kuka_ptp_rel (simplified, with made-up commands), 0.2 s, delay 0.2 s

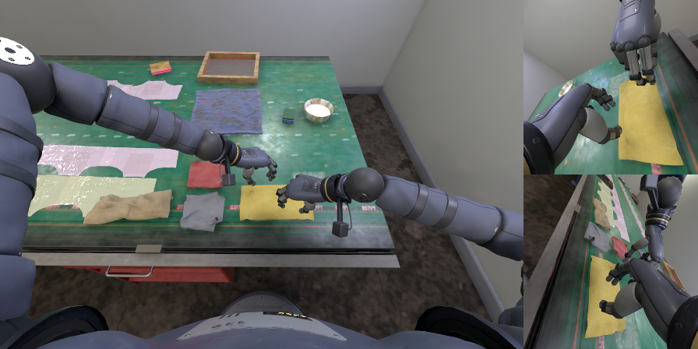R joints 41 55 -69 124 57 -44 -4, 398 -89 947, 9 9 -99, 37 92 12, 40, tips 15 20 125, 23 74 125, 6 74 126, -10 41 66, -21 39 59. L joints 102 21 -139 99 31 0 69, 492 2 947, 0 -13 -99, -37 92 -12, 40, tips 15 -20 124, 24 -75 125, 6 -74 125, -10 -40 66, -21 -39 60. Torso joints 800. Base. Head 0 55. Camera 123 0 1500, 57 0 -82, 0 -100 0

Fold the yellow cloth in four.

R: PTP_REL {A1 2.16, A2 -3.25, A3 -2.01, A4 -2.69, A5 1.88, A6 -1.50, A7 -6.79}
R: GRIP(39.9)
L: PTP_REL {A1 -1.25, A2 -5.07, A3 -1.05, A4 -7.73, A5 -8.08, A6 8.37, A7 6.55}
L: GRIP(40.0)
